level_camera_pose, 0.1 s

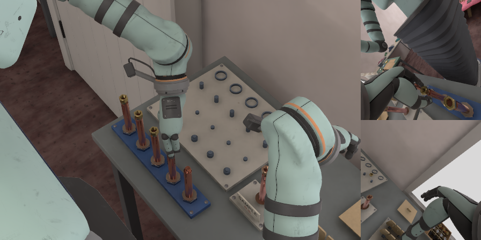R 189 729 488, 0 100 0, 80 0 61, 81, tips 13 -10 103, 18 89 104, 3 90 105. L -57 879 646, 0 100 1, -9 -1 100, 16, tips 13 -19 105, 13 -59 105, 5 -36 62. Base. Camera 998, -3 78 63, 100 4 0
R547682372500600500580500561081t500500500i500500500m500500500 L486720411500600501491499600016t500500500i500500500m500500500 B500500500

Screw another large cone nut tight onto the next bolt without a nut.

R547682372500600500580500560081 L485720411500600501450499586016
